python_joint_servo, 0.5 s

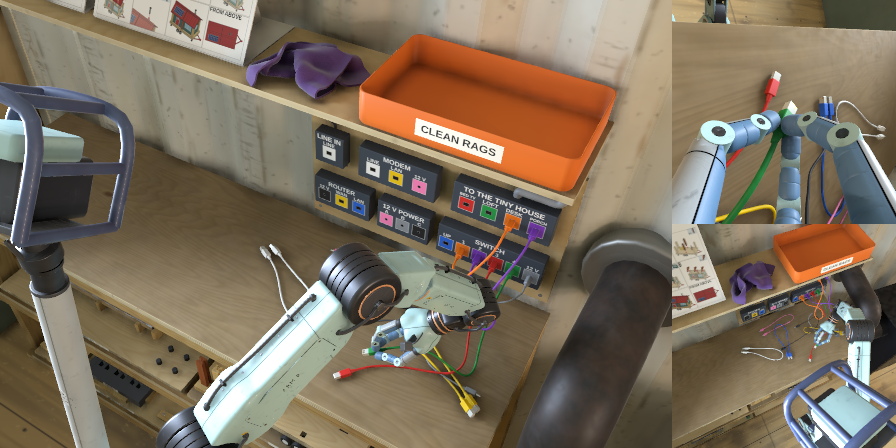R joints 26 43 85 29 87 -93, 416 -94 97, -33 65 -68, 67 67 32, 6, tips 0 -13 147, 6 3 144, -7 12 145. Torso joints 283. Base. Camera -358 -457 1298, 61 37 -70, 52 -86 0
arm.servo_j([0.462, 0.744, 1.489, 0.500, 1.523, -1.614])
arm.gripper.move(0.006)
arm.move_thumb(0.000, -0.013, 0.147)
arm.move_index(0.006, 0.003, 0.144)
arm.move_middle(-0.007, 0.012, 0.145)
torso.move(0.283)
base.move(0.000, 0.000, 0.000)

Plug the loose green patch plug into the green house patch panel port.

arm.servo_j([0.576, 0.522, 1.722, 0.801, 1.288, -1.518])
arm.gripper.move(0.000)
arm.move_thumb(0.000, 0.002, 0.140)
arm.move_index(-0.006, -0.003, 0.136)
arm.move_middle(0.004, -0.002, 0.137)
